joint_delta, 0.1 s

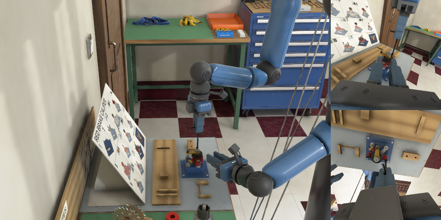R joints -28 3 106 0 -109 8, 403 -45 161, 0 0 -100, 34 -94 0, 4. L joints 22 -19 87 84 -79 68, 366 96 128, 48 -86 -17, -87 -49 0, 20. Torso joints 836. Base. Camera 556 1164 881, -2 -88 -47, -100 3 -1

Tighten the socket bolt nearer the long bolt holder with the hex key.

R500499496499505763496 L499501500500501501500 B500500500
